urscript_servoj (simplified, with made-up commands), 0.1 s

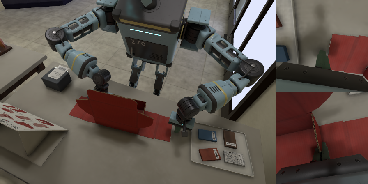R joints 111 34 -106 110 -125 69 -98, 513 -124 18, 37 3 -93, 8 -100 0, 3. L joints 110 55 -101 104 -98 74 -131, 484 297 23, -1 -1 -100, -3 -100 1, 0. Torso joints 398. Base. Camera 937 205 778, -63 -18 -76, -32 95 4
right: servoj([1.9302, 0.5855, -1.8583, 1.9230, -2.1845, 1.2035, -1.7080])
right: rq_move(248)
left: servoj([1.9211, 0.9651, -1.7615, 1.8229, -1.7075, 1.2990, -2.2898])
left: rq_move(255)
set_torso([0.398])
set_base([0.000, 0.000, 0.0000])

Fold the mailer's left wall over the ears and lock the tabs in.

right: servoj([1.9148, 0.5792, -1.8674, 1.9019, -2.1918, 1.1876, -1.7149])
right: rq_move(245)
left: servoj([1.9014, 0.9549, -1.7663, 1.8053, -1.7229, 1.2806, -2.2917])
set_base([0.000, 0.000, 0.0002])
